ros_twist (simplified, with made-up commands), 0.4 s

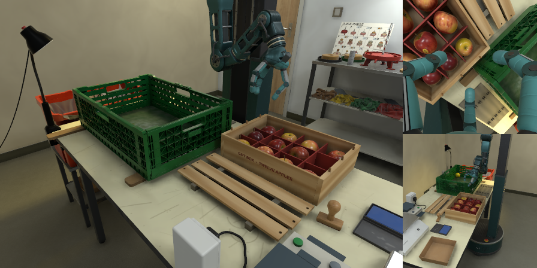R 151 285 253, 41 -5 -91, 34 -92 21, 78, tips 0 -47 152, 41 24 153, -42 24 152. Base. Camera 893 797 532, -59 -67 -45, -75 67 0

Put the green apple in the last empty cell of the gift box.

twist: {linear: {x: 0.071, y: -0.010, z: 0.112}, angular: {x: 0.04, y: -0.30, z: -0.15}}
gripper: {position: 0.078}
thumb: {thumb_x: 0.000, thumb_y: 0.000, thumb_z: 0.000}
index: {index_x: 0.000, index_y: 0.000, index_z: 0.000}
middle: {middle_x: 0.000, middle_y: 0.000, middle_z: 0.000}
cmd_vel: {linear: {x: 0.000, y: 0.000}, angular: {z: 0.000}}
